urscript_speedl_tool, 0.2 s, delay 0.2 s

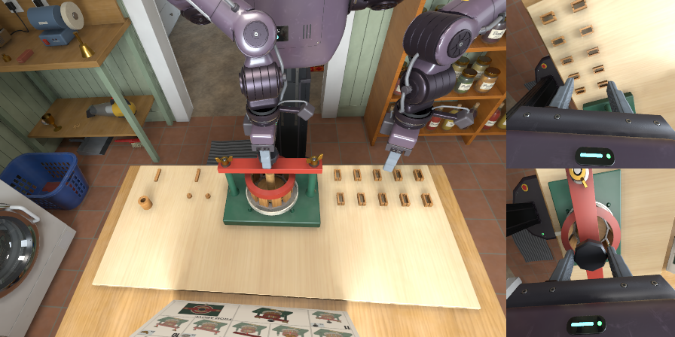R -19 510 432, 0 100 0, -14 0 -99, 53. L 273 536 418, 0 100 0, -47 0 -88, 54. Base. Camera 728, -9 79 61, 99 11 0

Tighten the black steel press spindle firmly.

speedl(in_tool([0.001, -0.001, 0.005, 0.00, 0.00, 1.96]), a=5) # right
rq_move(154) # right
speedl(in_tool([0.000, 0.000, 0.000, 0.00, 0.00, 0.00]), a=5) # left
rq_move(130) # left
set_base([0.000, 0.000, 0.00])
